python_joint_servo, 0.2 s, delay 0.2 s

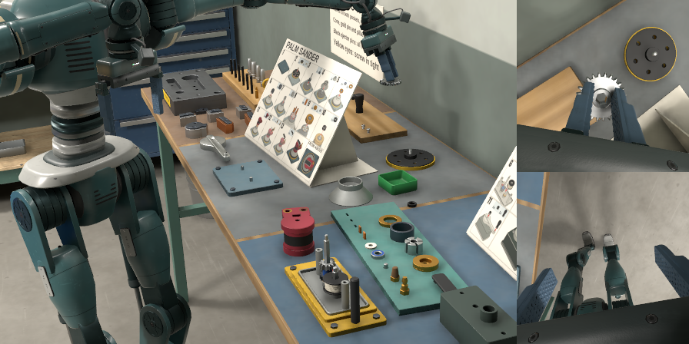R joints 106 41 -87 113 -74 97 -107, 392 -139 327, 0 0 -100, 0 -100 0, 110. L joints 100 88 -108 62 -82 64 -13, 405 709 193, 34 9 -94, 25 -97 0, 21. Torso joints 507. Base. Camera 1606 -1069 832, -64 66 -39, 74 67 -6
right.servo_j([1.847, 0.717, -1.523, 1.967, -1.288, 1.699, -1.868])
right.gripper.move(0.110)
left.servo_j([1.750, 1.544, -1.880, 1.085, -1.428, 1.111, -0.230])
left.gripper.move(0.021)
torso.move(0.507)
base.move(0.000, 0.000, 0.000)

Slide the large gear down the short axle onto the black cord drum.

right.servo_j([1.846, 0.720, -1.523, 1.968, -1.288, 1.699, -1.870])
left.servo_j([1.752, 1.546, -1.878, 1.089, -1.432, 1.113, -0.226])
left.gripper.move(0.000)
base.move(0.055, -0.051, 0.021)
